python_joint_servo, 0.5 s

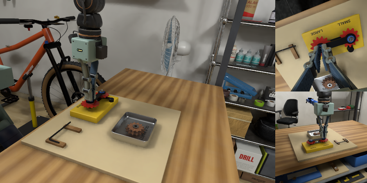R joints -19 26 -10 99 5 56 11, 514 94 89, 0 0 -100, 7 100 0, 6. Torso joints 323. Base. Camera 825 -412 372, -26 88 -41, 94 33 10
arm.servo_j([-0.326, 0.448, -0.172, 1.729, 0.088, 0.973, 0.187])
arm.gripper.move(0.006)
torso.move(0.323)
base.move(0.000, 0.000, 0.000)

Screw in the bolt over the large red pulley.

arm.servo_j([-0.508, 0.473, -0.410, 1.731, 0.221, 0.983, 1.261])
arm.gripper.move(0.000)
